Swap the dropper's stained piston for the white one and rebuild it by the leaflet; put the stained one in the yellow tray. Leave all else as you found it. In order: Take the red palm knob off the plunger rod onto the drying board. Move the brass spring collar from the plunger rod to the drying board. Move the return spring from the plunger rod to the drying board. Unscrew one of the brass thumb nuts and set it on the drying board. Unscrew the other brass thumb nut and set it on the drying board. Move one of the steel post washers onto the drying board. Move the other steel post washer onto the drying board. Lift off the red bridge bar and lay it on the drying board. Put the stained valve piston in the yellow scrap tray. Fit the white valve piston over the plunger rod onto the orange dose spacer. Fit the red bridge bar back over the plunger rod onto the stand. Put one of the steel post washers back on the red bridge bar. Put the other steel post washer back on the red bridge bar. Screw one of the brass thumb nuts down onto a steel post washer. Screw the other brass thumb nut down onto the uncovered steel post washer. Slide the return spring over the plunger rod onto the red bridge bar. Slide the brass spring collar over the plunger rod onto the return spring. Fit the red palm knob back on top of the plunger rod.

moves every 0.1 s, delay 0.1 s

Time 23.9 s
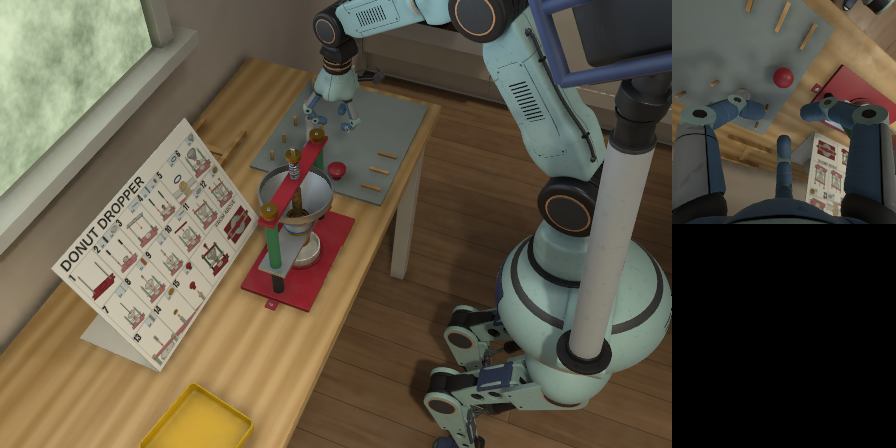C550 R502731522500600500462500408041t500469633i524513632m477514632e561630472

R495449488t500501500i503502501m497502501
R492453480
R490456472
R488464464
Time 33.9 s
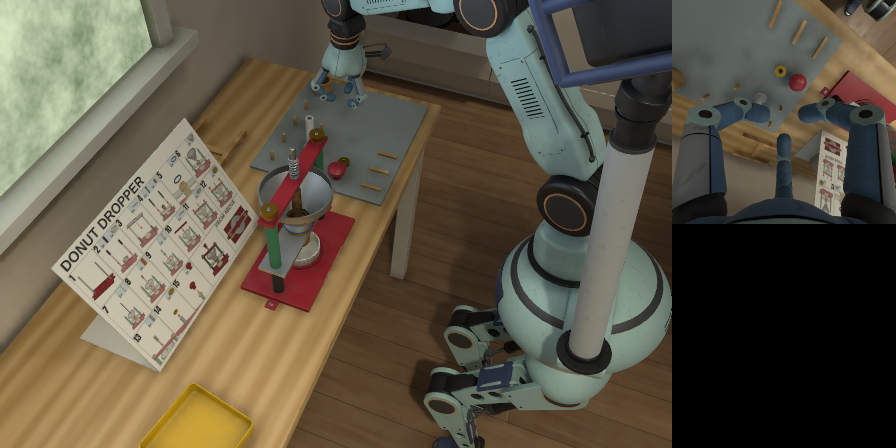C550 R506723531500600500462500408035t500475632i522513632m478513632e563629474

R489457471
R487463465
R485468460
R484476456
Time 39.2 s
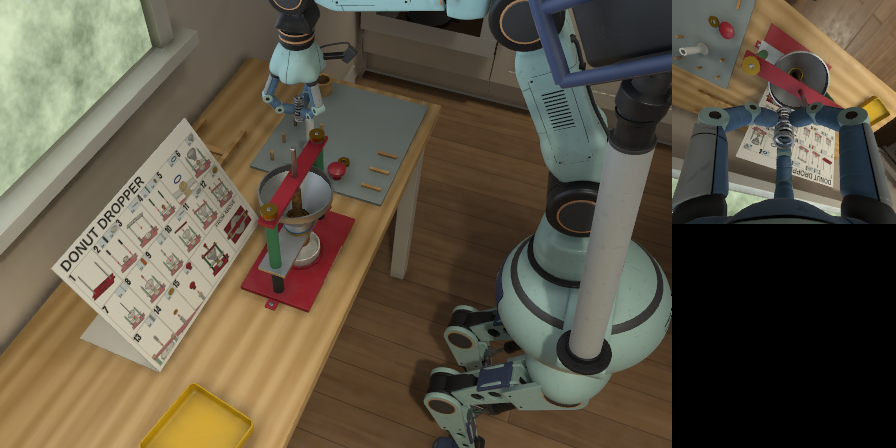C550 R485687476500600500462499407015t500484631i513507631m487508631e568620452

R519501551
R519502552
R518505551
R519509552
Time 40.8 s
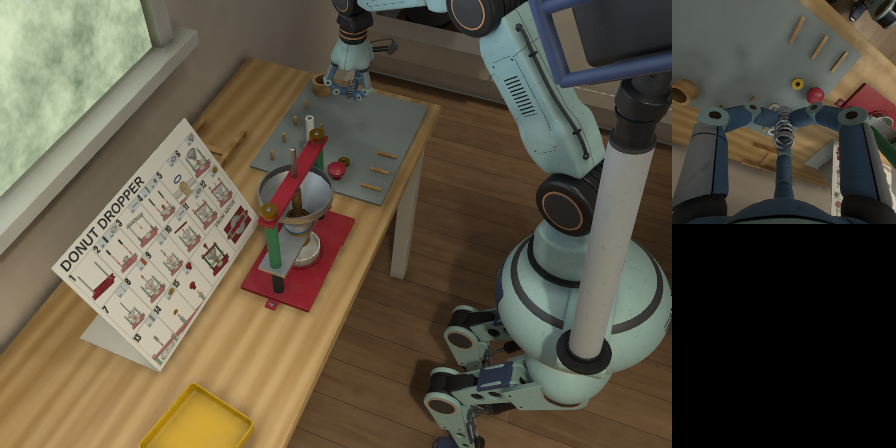C550 R511735545500600499462499407015t500484631i513507631m487508631e562635483

R501554501
R500555500
R500552500
R500547500
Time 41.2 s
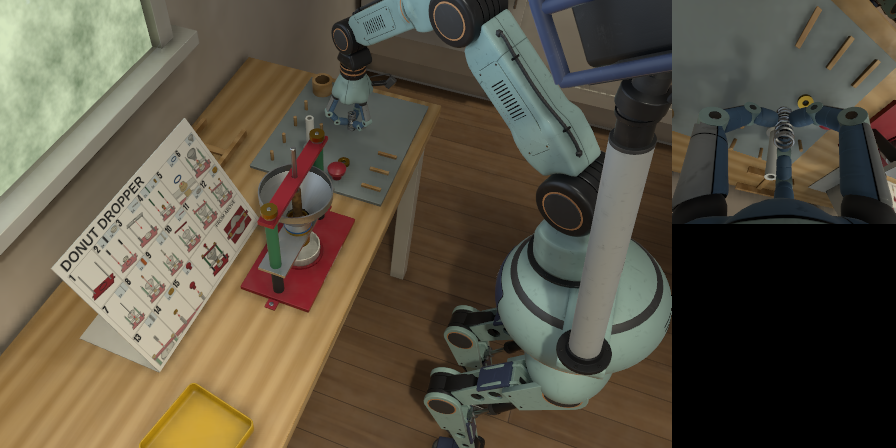C550 R511759546500600499462499407015t500484631i513507631m487508631e556645490

R500537500
R500526499
R500516499
R500507500
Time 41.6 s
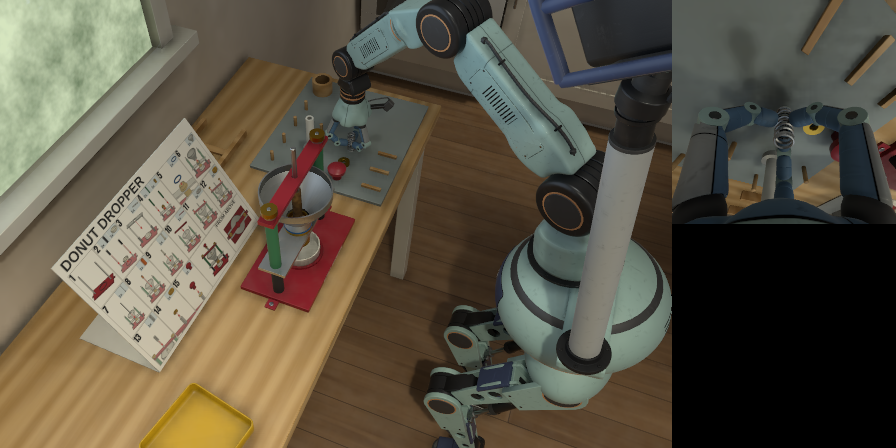C550 R511774545500600499462499407015t500484631i513507631m487508631e552653495

R500502500i493498496m505497497
hold
hold
Rt500502499i497499498m503499498
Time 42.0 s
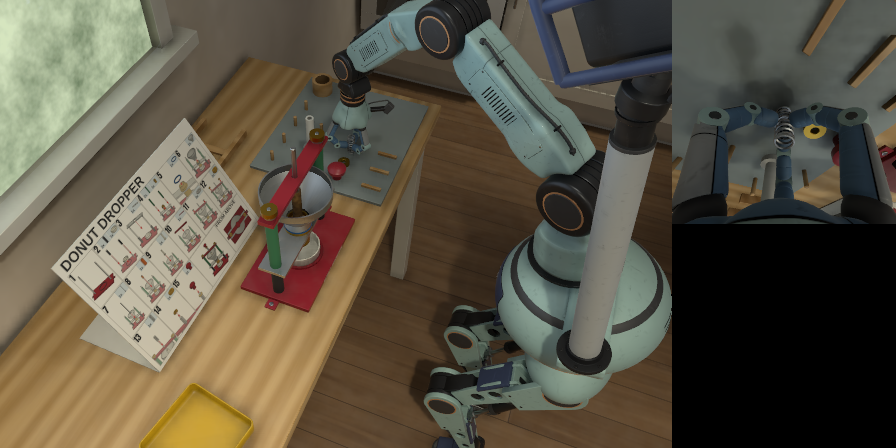C550 R511775545500600500462500407015t500484631i513508631m486507631e552654495

R500499500t500500501i500499500m501500500
R500497500t500498500i502501500m498501500
R500496500t500496500i504502500m497502500
Rt500492500i507504500m494504500
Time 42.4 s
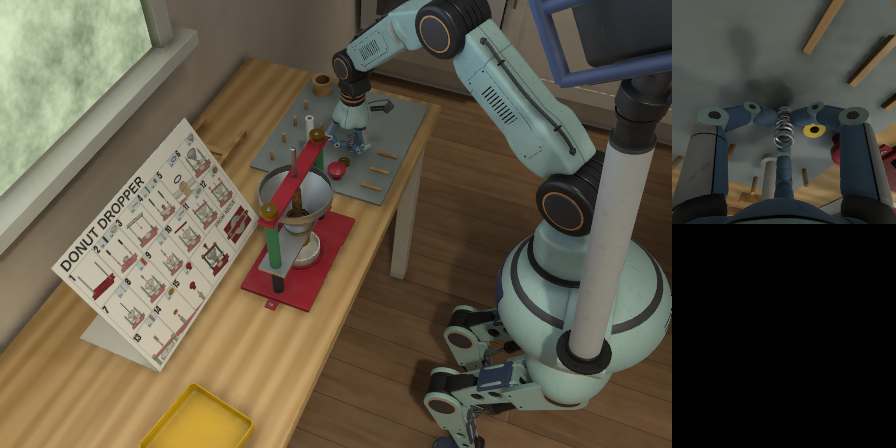C550 R511774545500600500462500407017t500483632i514508632m486508632e552654495

Rm494504500
Rm495503501
Ri502501501
R500498500t500500501
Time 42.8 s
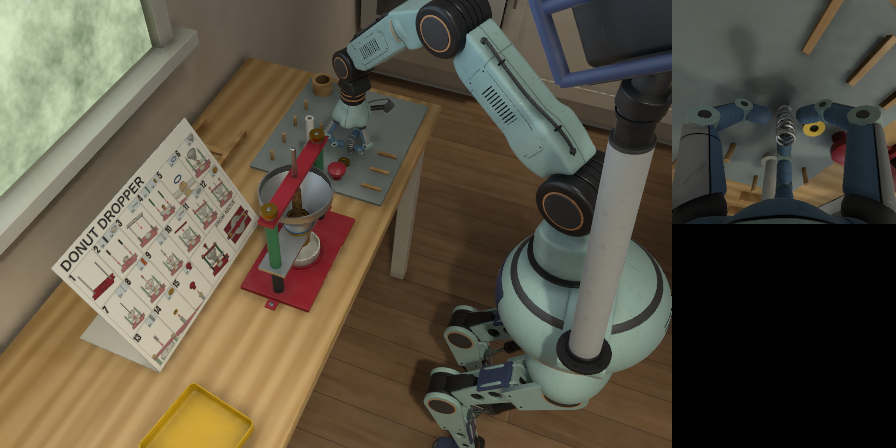C550 R511774545500600500462500407032t500476632i520512632m479512632e552654495

R500491500
R500482500500501500500t500495500i505503500m495503500
R500470500500503500500
R500460500500505500500t500495500m496502500
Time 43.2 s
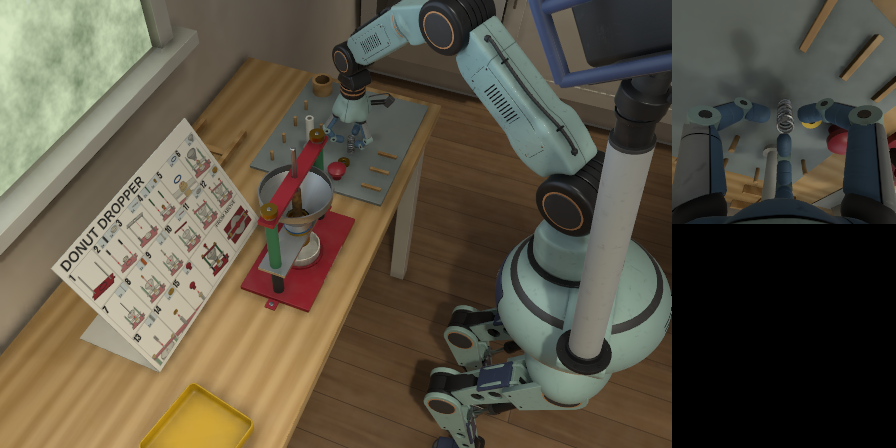C550 R511768545500600500461500408037t500473633i523513633m477514633e553651493

R500457500500511500500
R500458500500516500500
R499459499500518499500
R499461498499518499500
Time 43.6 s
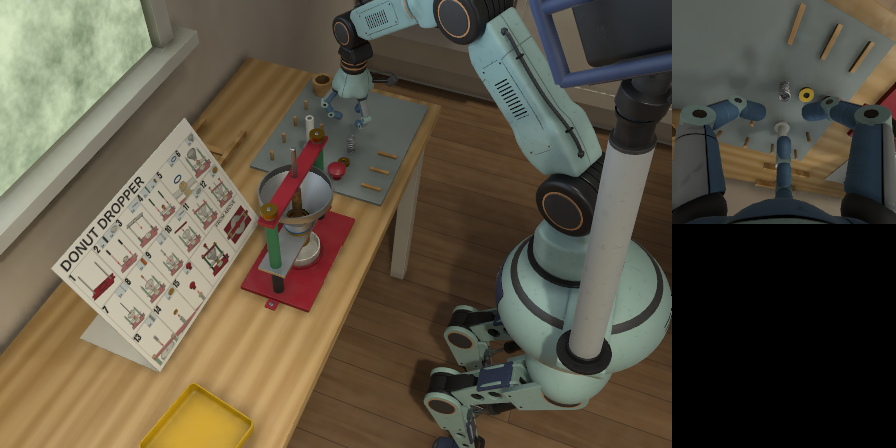C550 R511749545500600500445500417044t500470633i526515633m474515633e557642488

R498463495499518500500
R498466494500518500500
R497468492500518500500
R496470490499517500500
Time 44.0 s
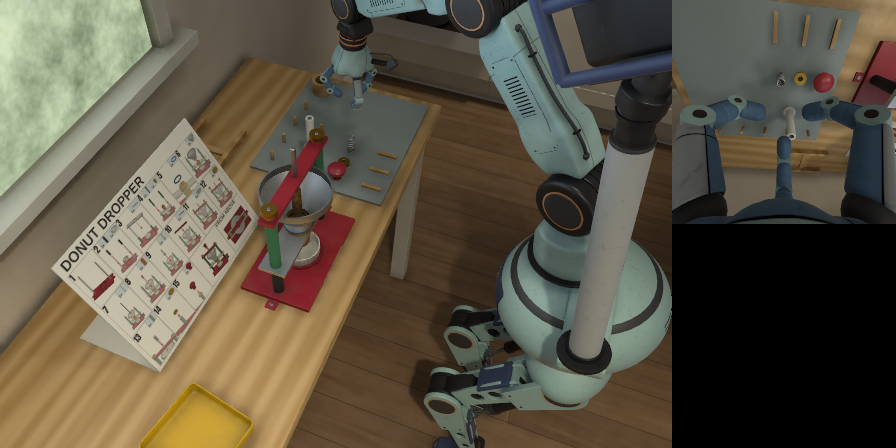C550 R511733543500600500424500435044t500470633i526515633m474515633e561636483

R495473488499517500500
R495474486500518500500
R495477484500518500500
R494478483499518500500
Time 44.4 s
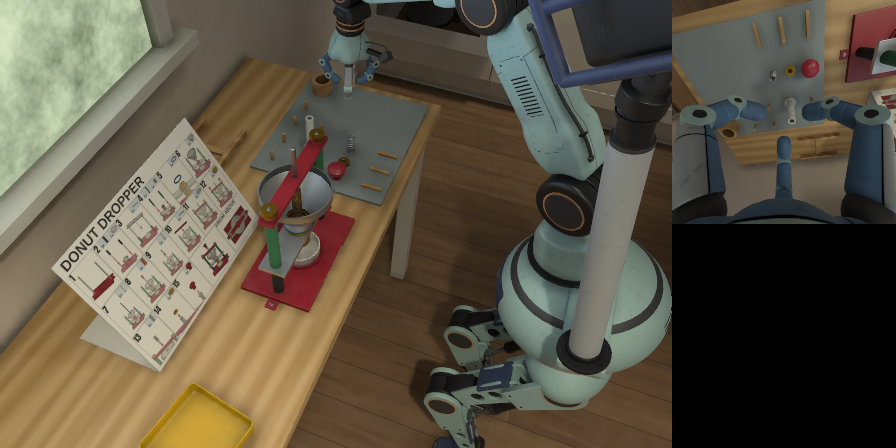C550 R509721538500600500409500458044t500470633i526515633m474515633e564631478

R493481481499518499500
R492483479499518499500
R491486476500518500500
R491488475500518500500
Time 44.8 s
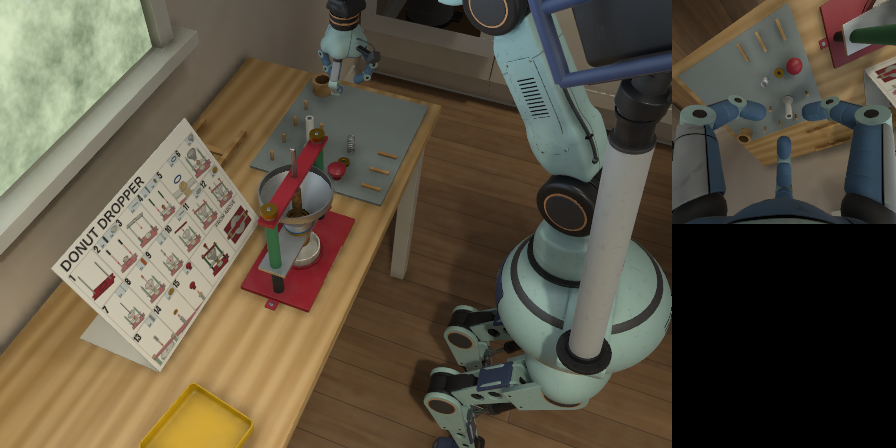C550 R505713529500600500401500485044t500470633i526515633m474515633e565627472

R491490474499518500500
R490492472499518500500
R489494470499518500500
R489496467500518500500
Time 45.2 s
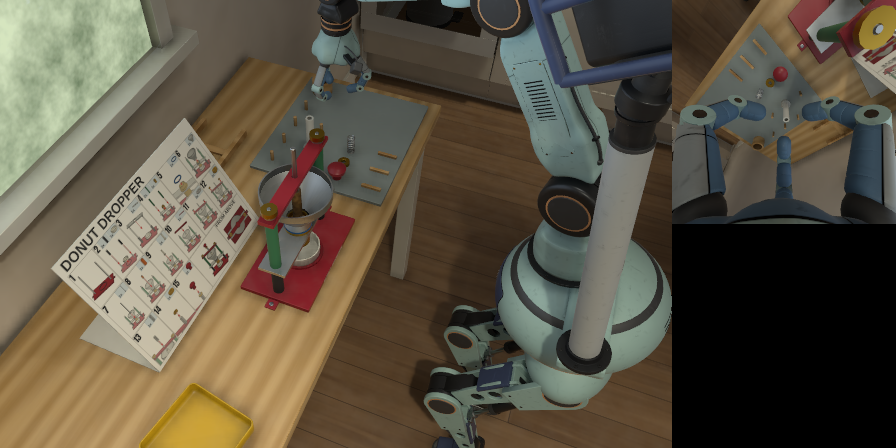C550 R502709519500600500400500509044t500470633i526515633m474515633e567624466

R488499466500518500500
R487501464499518500500
R487503464499517500500
R488503465499516500500
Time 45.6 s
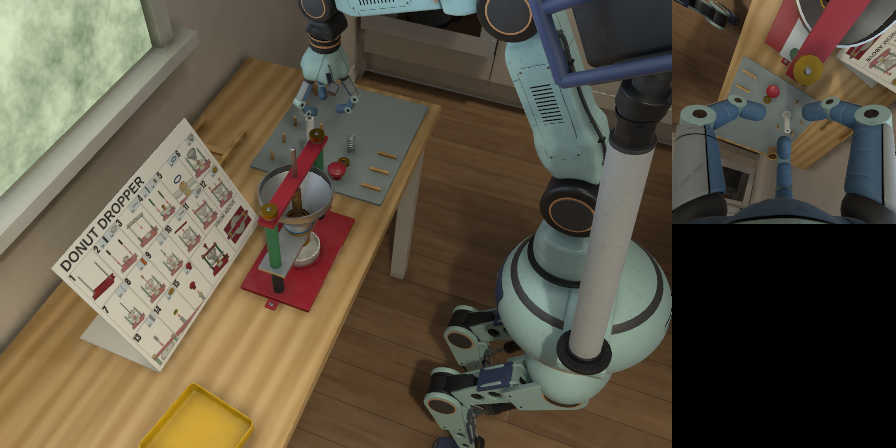C550 R495709502500600500408500539044t500470633i526515633m474515633e567622461

R491503473500512500500
R493503482500508500500
R497502492499504500500
hold
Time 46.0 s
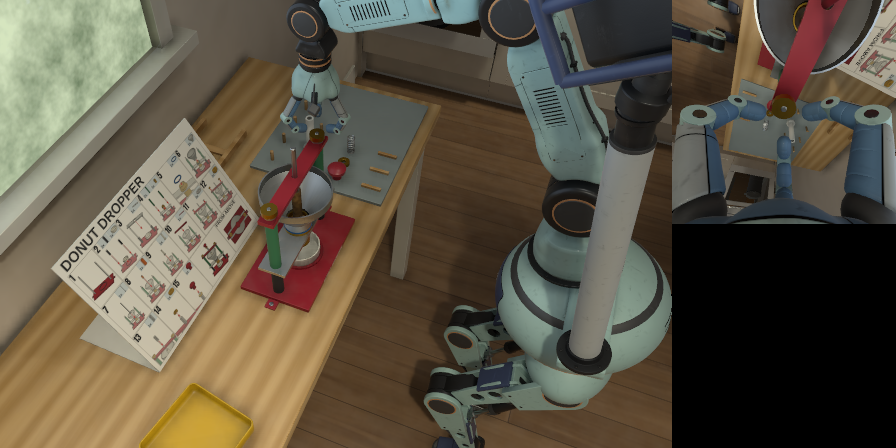C550 R492710492500600500415500552044t500470633i526515633m474515633e567621457

R500500500
hold
R500501500
R501508499
R501515499
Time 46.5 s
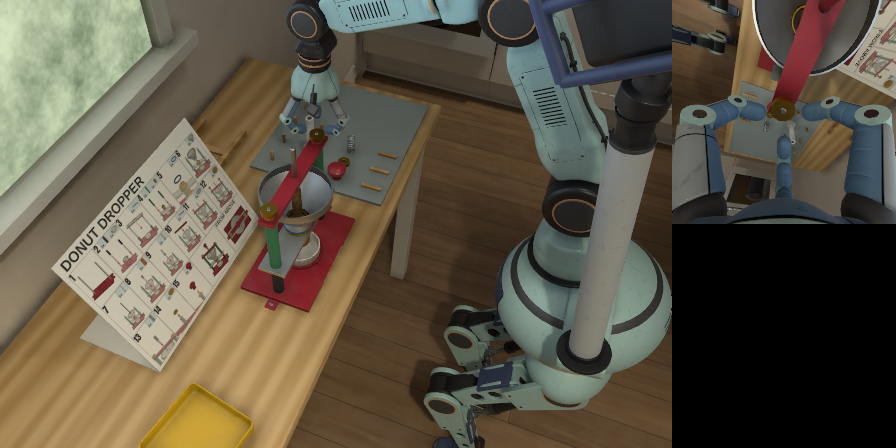C550 R492710491500600500415500553044t500470633i526515633m474515633e566621457

R500517499
R500516500
R501510500
hold
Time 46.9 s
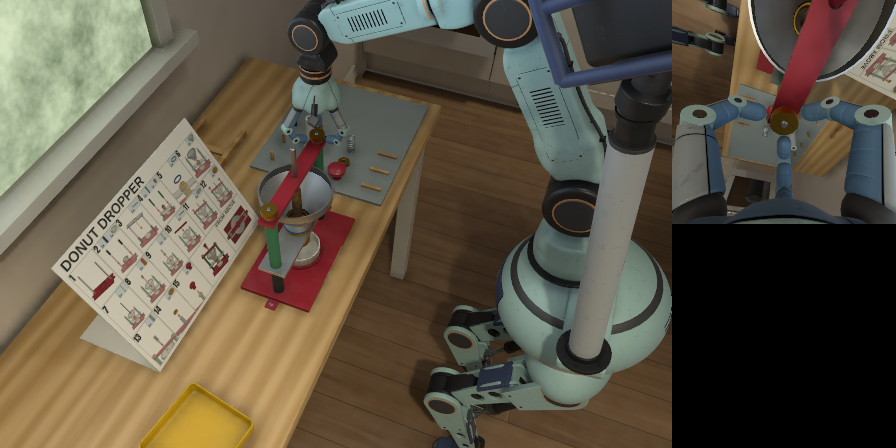C550 R492716491500600499415500553044t500470633i526515633m474515633e565622458

R500500500
Rt500504500i495497500m505497500
Rt500510500i490494500m510494500
Rt500506500i495497500m505497500
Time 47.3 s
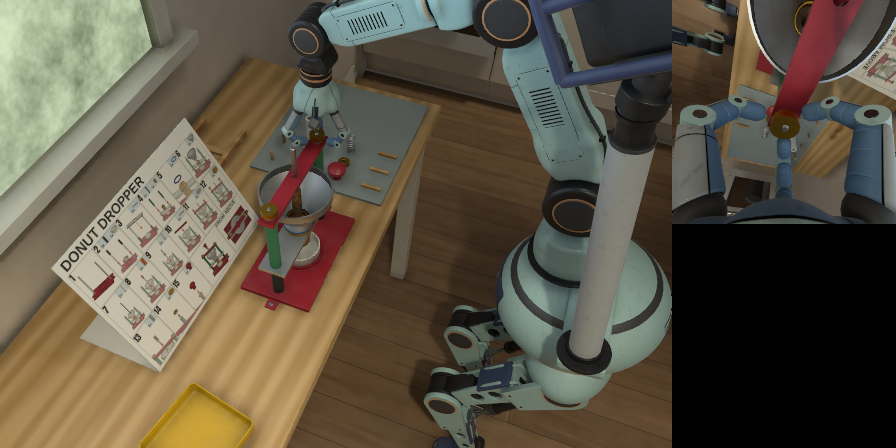C550 R492718491500600499415500553043t500471633i525515633m475515633e565622458

Rt500505498i496498497m504498497
Rt500507495i491495493m508495493
Rt500510494i486492490m513492490
Rm512493492
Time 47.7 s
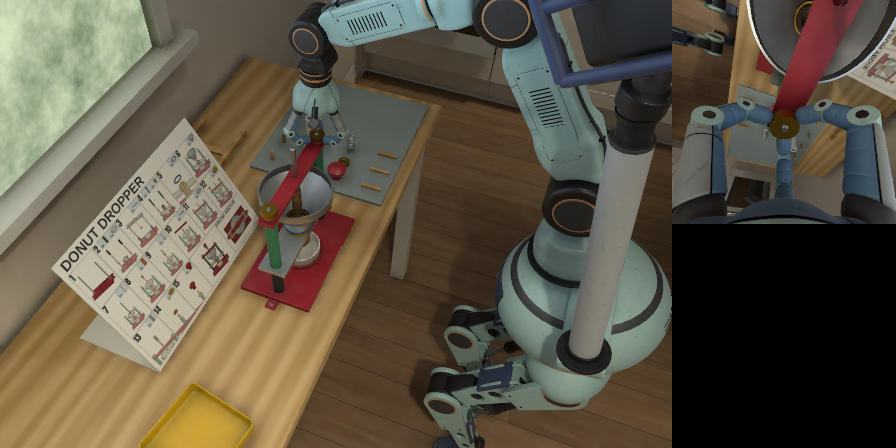C550 R492718491500600499415500553029t500478632i520512632m481511632e565622458

Rt500508497i489493494m511494495
Rt500507497i490494495m510495496
hold
Ri490494494m510495494
R500500500500497500500
R500500500500479501500
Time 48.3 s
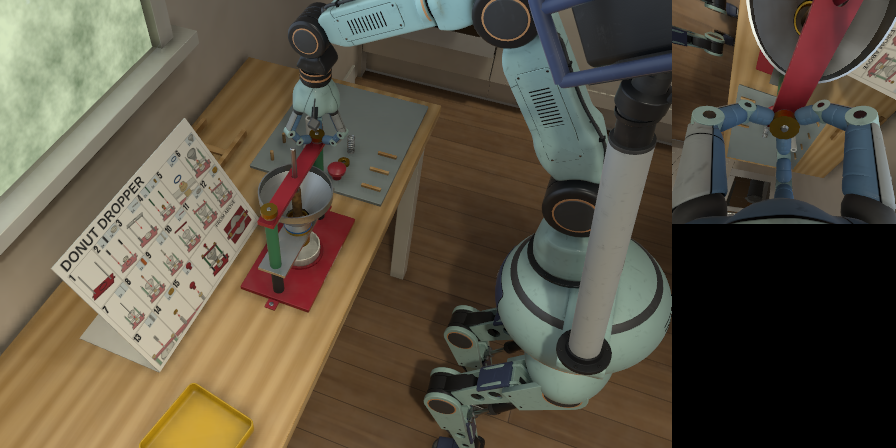C550 R492718491500600500415500553026t500479631i518511632m482510631e565622458

R500500500500460501500
R500499500501452500500
R500499500501449500500t500508496i489493493
R500500500500449500500t500509495i487492491m512494492
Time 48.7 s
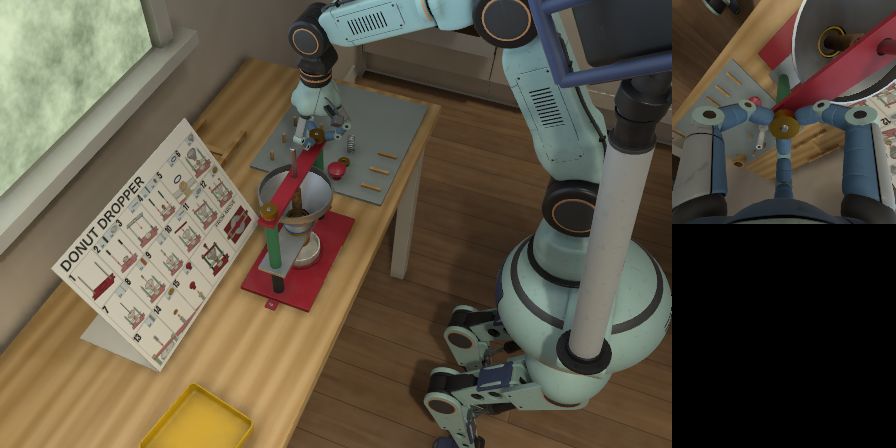C550 R492718491500600500400500496026t500479631i518511631m482510631e565622458

R500500500500450500500t500511494i486491490m514493491
R500500500500449501500i485491489m515492490
R500499500500449501500
R501499500500449500500
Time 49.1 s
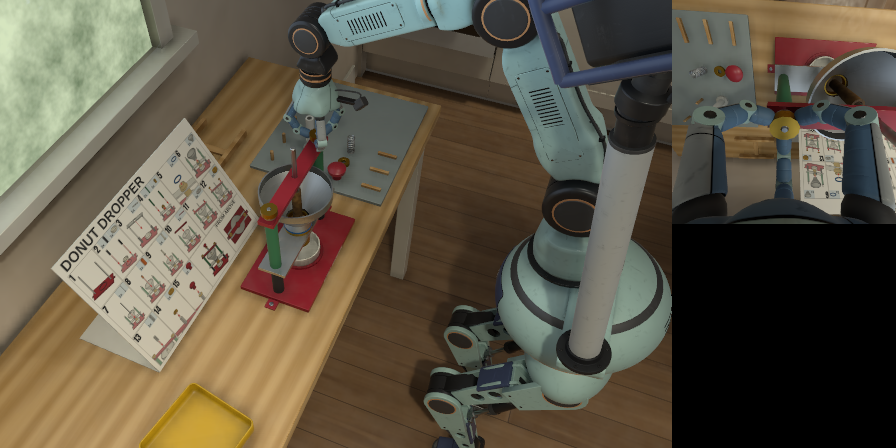C550 R492718491500600499430499428025t500480631i518511631m482510631e565622458

R500500500500449500500
R500499500500450501500
R501499500500450501500
R501500500501450501500
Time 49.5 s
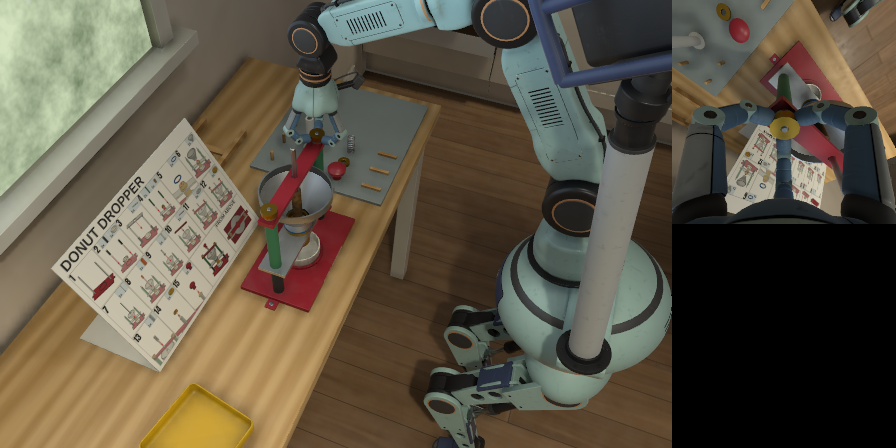C550 R492718491500600499500499400025t500480631i518511631m482510631e565623458

R501499500501450500500t500508496i489492493m512494493
R501499500500448500500t500503499i496497498m504498498
R501500500500453500500t500499500i501501500m500501500
R501500500500471501500t500497500i503502500m498502500
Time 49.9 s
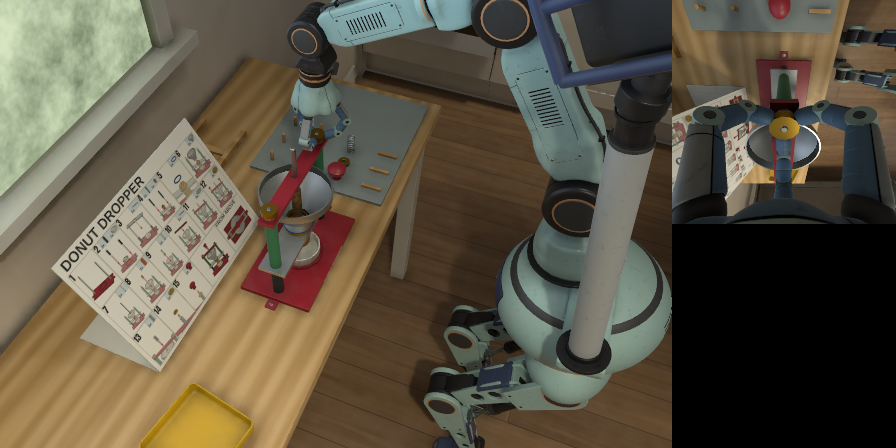C550 R492718491501600500569499427026t500479632i518511632m481510632e565623458

Rt500497500i503502500m498502500
R500500500500498500500
R500500500i501500500
Rt500499500
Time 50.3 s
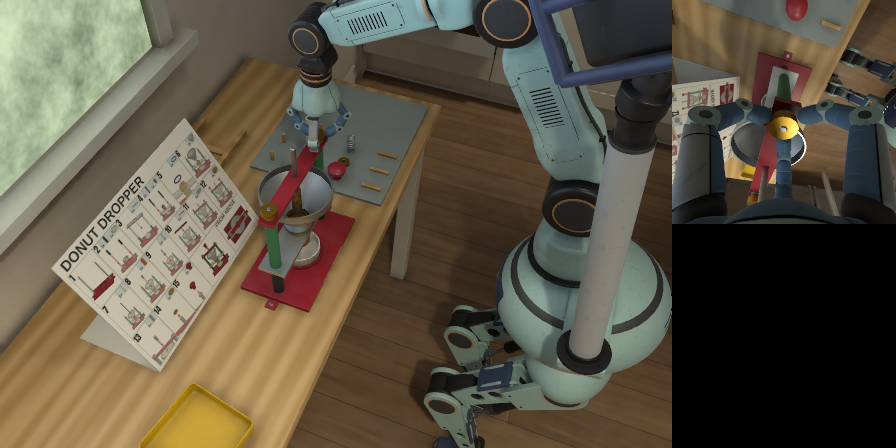C550 R492718491500600500580500440033t500476632i521513632m479512632e565622458

R500500500500504500500t500498500i501500500m499501500
R500500500500524500500i501500501
R500500500500544500500i502500501m499501501
R500500500500553499500t500499501
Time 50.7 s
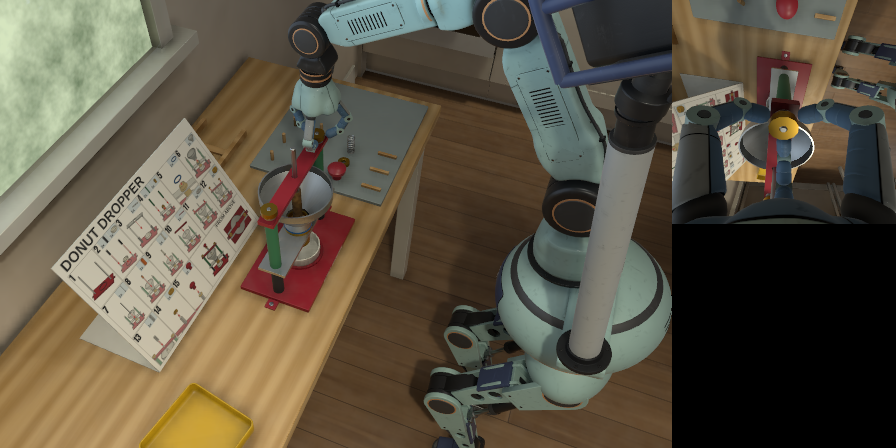C550 R492718491500600500563500422035t500474632i522513632m478513632e565622458

R500500500499554499500
R500500500499554500500
R500500500500554500500
R500500500500554499500
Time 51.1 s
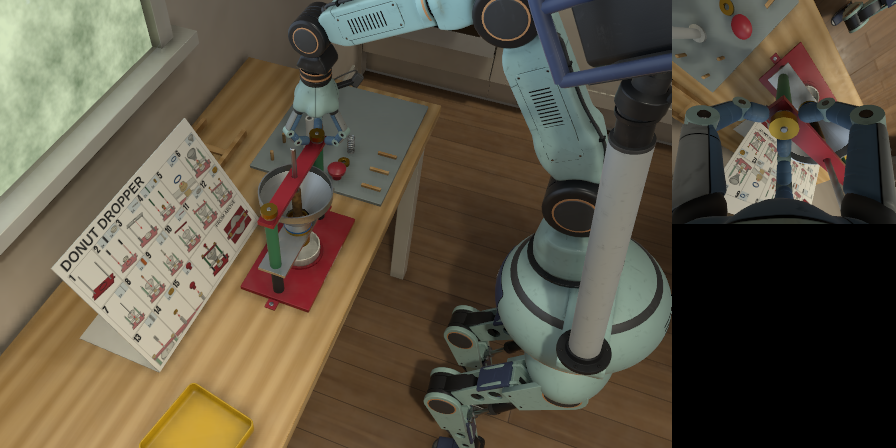C550 R492718491500600499497499400037t500474633i523513632m477513633e565622458

R500500500500554499500
R500500500500554500500
R500500500500555500500
R500500500499554500500
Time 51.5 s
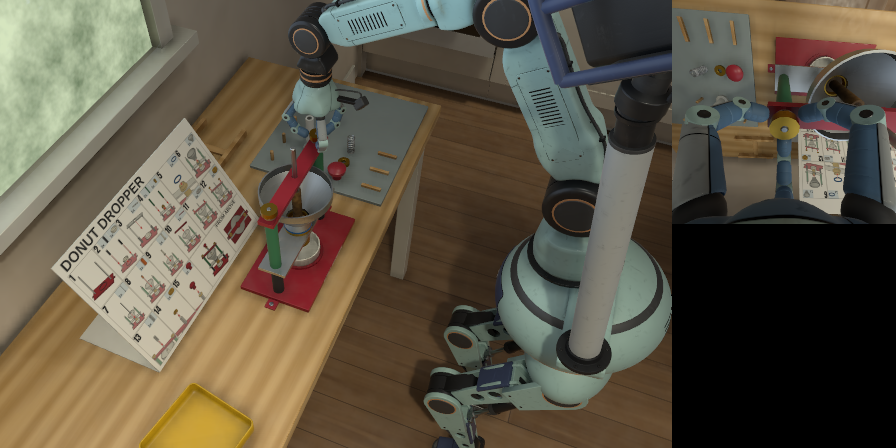C550 R492718491500600500424500435037t500473633i523513632m477513633e565622457

R500500500499554500500
R500500500500555499500
R500500500500555499500
R500500500499555500500
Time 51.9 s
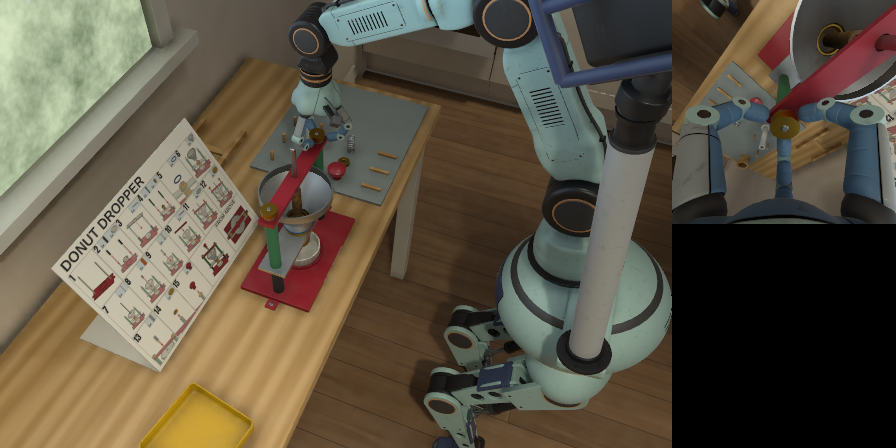C550 R492718491500600500402500520037t500473633i523513632m477513633e565622458

R500500500499556500500
R500500500500556500500
R500500500500555499500
R500500500500554499500
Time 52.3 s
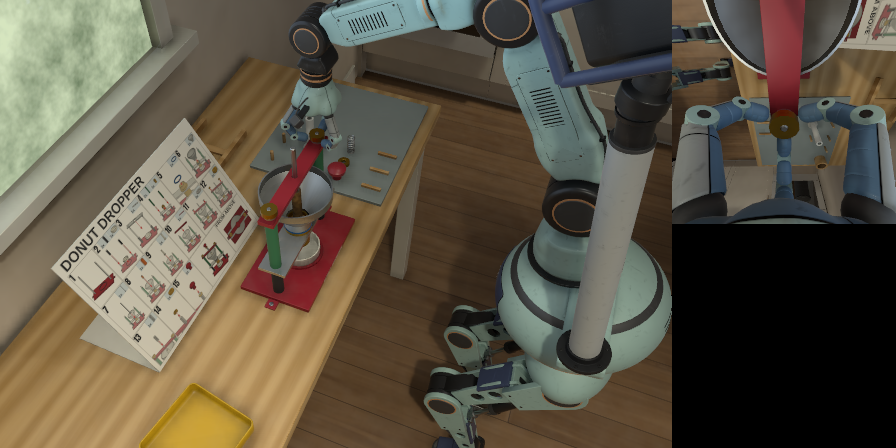C550 R492718491500600500449500586037t500473633i523513632m477513633e565622457

R500500500500555500500
R500500500500554500500
R500500500500554500500
R500500500500555500500
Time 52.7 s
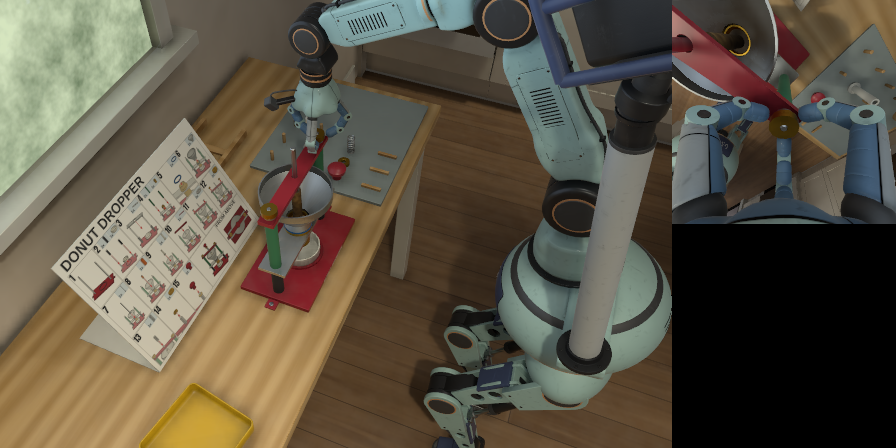C550 R492718491500600500529500596037t500473633i523513632m477513633e565622457

R500500500499554500500
R500500500499554500500
R500500500500554499500t500506500i496498500m504497500
R500500499500556499500
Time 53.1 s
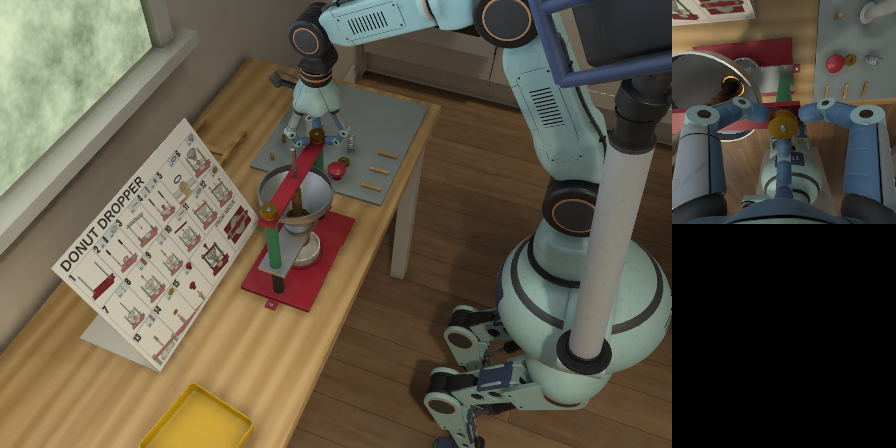C550 R492718491500600500590500544037t500474633i523513632m478513633e565622458

R499500499500551500500i496498500m505497500
R500500500500531500500t500498500i496498500m505498500
R500500501500512500500t500500498i497499498m503498498
Rt500504496i493496495m506496495
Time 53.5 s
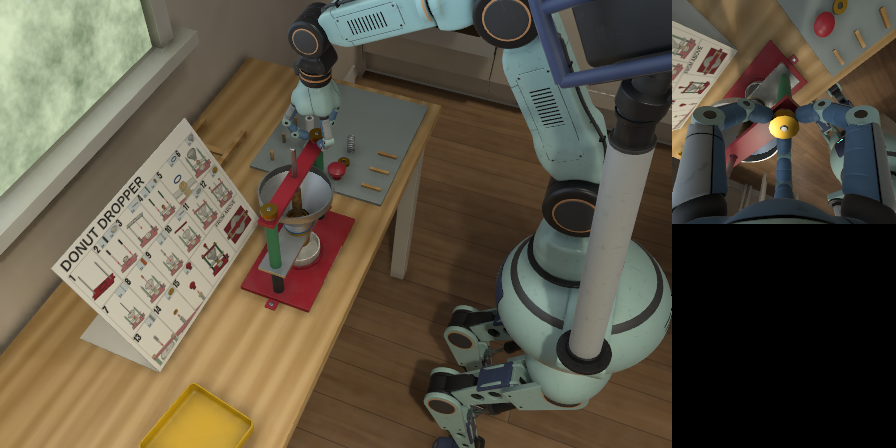C550 R492718491500600500599500486029t500477633i520511633m481511634e565622457

Rt500508495i490495493m510494492
R500500500500496500500i490495494
R500499500500477500500t500506497
R500499500500456500500m510494494
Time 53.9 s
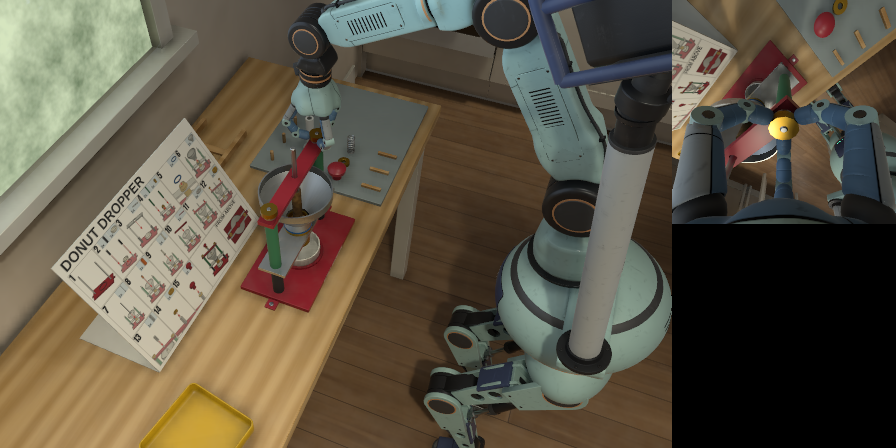C550 R492718491500600500599500488027t500479631i519510631m482510632e565622458

R500499500500447500500
R500499500500445501500
R500499500500445501500
R500499500501445500500
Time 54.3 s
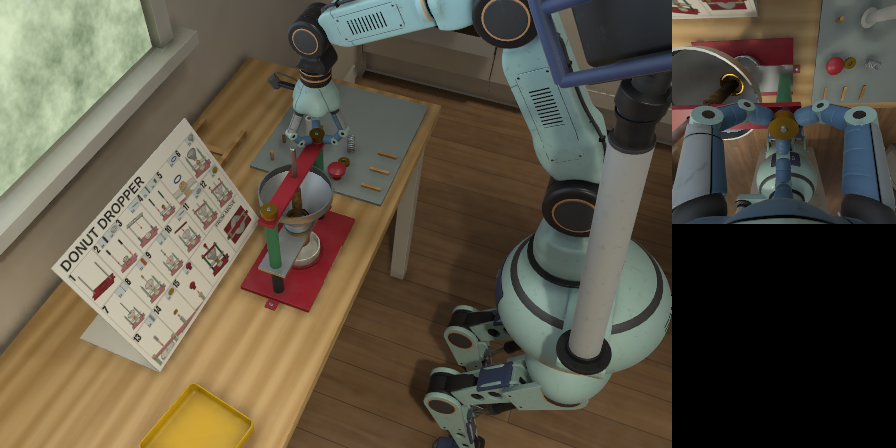C550 R492718491500600500576500565026t500478631i518511631m481510632e565622458

R500499499501445500500
R500499499500446501500
R500499500500445501500
R500499500500445500500
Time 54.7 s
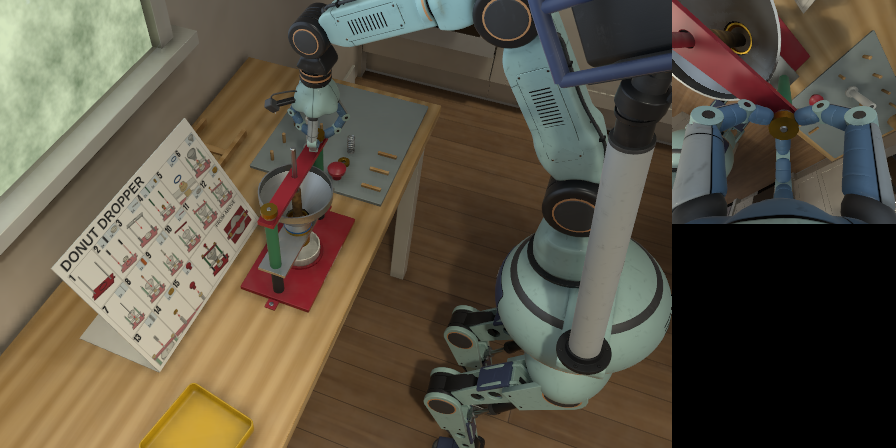C550 R492718491499600500503500600026t500479631i518511632m481510632e565622457

R500499500500445500500
R500499500500446500500t500506498i492493495
R501499500501445501500
R500499500500446501500
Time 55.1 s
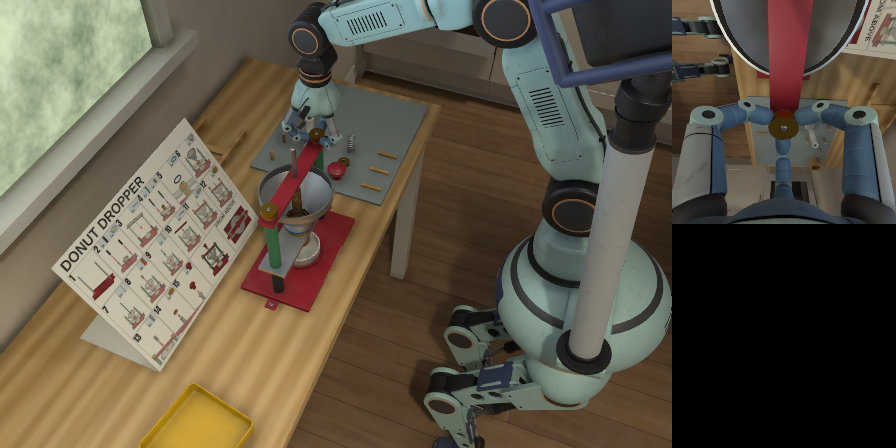C550 R492718491500600500428500570026t500479632i518510632m481509632e565622458

R500499500500445500500
R500499500501445500500
R500499500501446501500
R501499500500446501500
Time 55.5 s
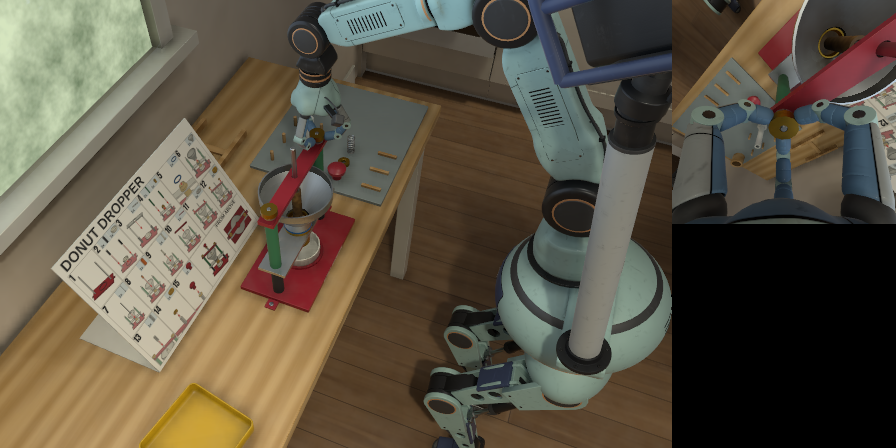C550 R492718491500600500400500504026t500479632i518510632m482510632e565622458

R501500500500444500500
R500500500500445500500
R500499500500445500500
R500499500500446501500
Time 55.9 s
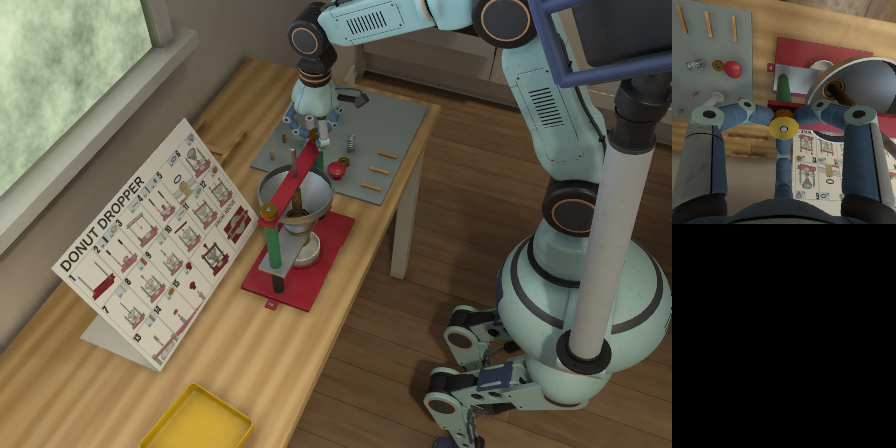C550 R492718491500600499437500423026t500479632i518510632m481510632e565623458

R500500500500445501500
R500499500501446501500
R500499500501445501500
R500500500500445500500t500504498i493495495m508496495
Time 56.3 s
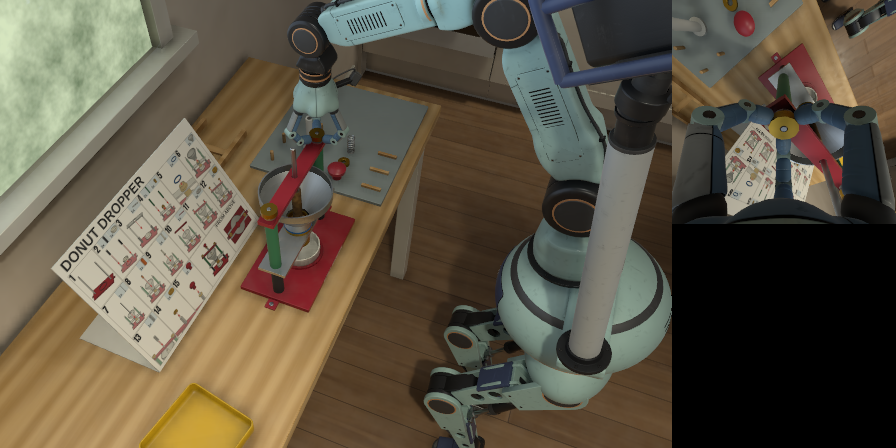C550 R492718491500600500503500400026t500479632i518510632m481510632e565622458

R500499500500445500500t500501499i498498498m503499498
R500499500500449501500t500499500i501500500m499500500
R500500500500468501500t500497500i503501500m497502500
Rt500496500i503502500m497502500
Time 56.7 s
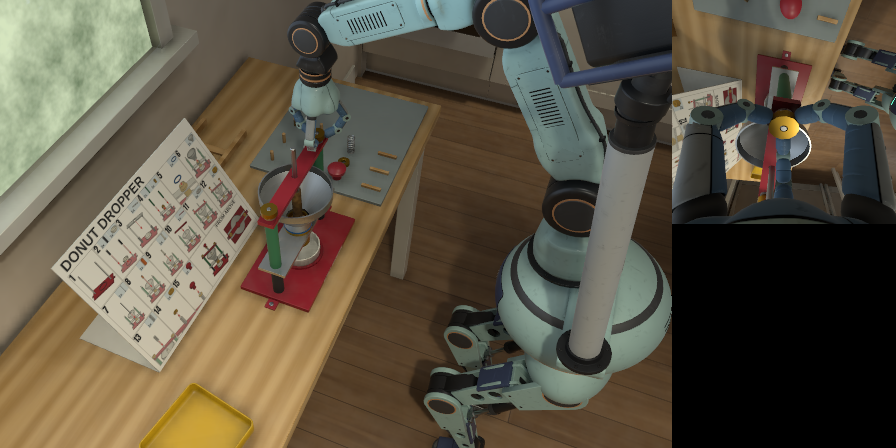C550 R492718491500600500574500433028t500478632i519511632m481510632e565622458

R500500500
Rm498501500
R500500500500504500500i501501500m499501500
R500500500500523499500m499501500
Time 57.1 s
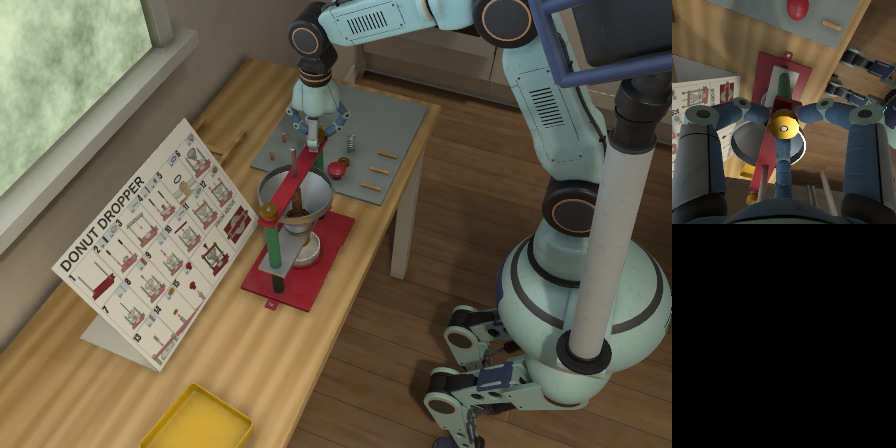C550 R492718491500600500580500440035t500474632i522513632m478512632e565622458

R500500500500543499500
R500500500500552500500
R500500500500554500500
R500500500499556500500
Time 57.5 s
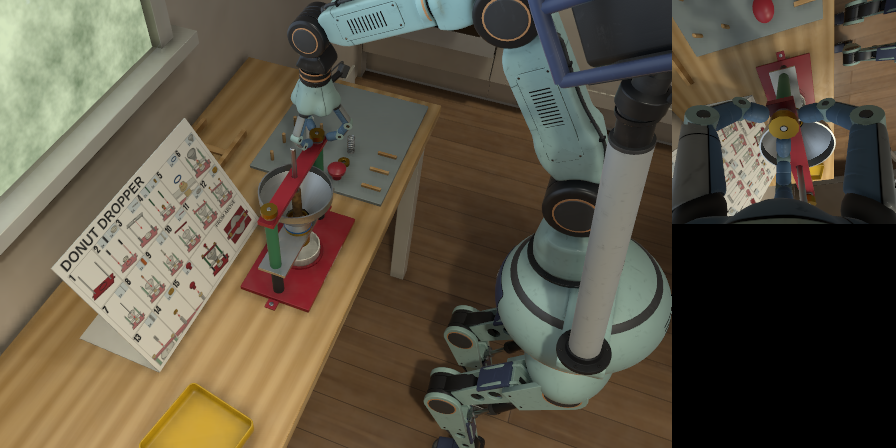C550 R492718491500600500530500405037t500474632i523513632m477513632e565622457

R500500500499556499500
R500500500500554499500
R500500500500554499500
R500500500500555500500
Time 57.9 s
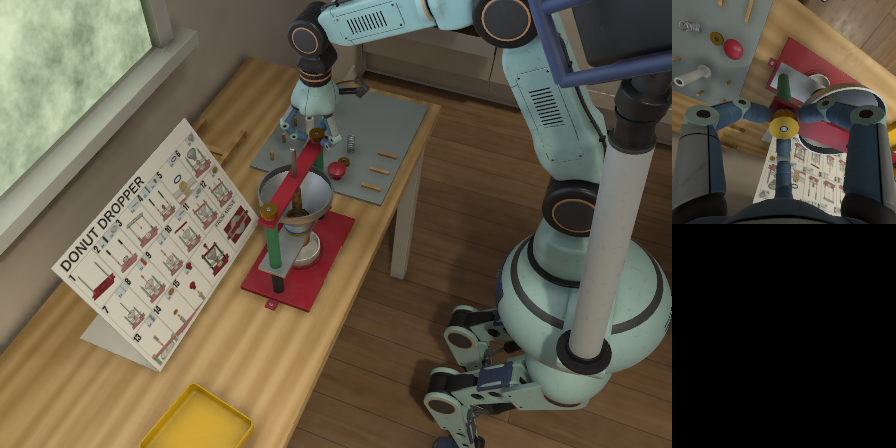C550 R492718491500600500450500414037t500474632i523513632m477513632e565622458

R500500500500555500500
R500500500500555500500
R500500500499555500500
R500500500499554500500
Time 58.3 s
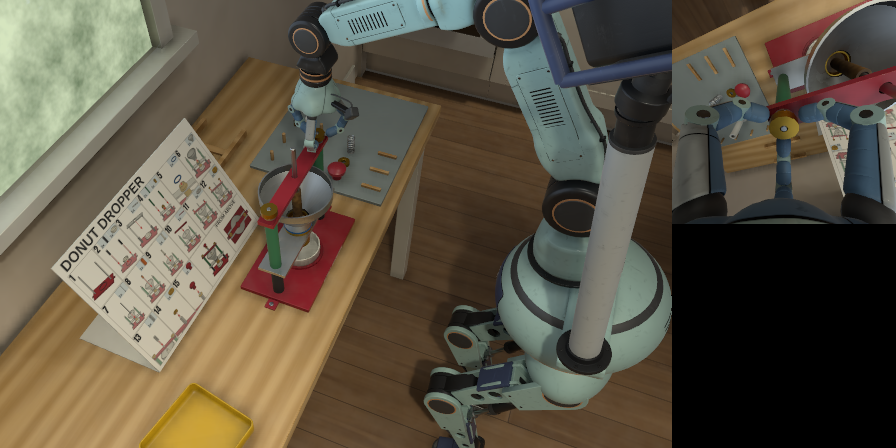C550 R492718491500600500402500479037t500474632i523513632m477513632e565622457

R500500500499555499500
R500500500500555499500
R500500500500554500500
R500500500500555500500
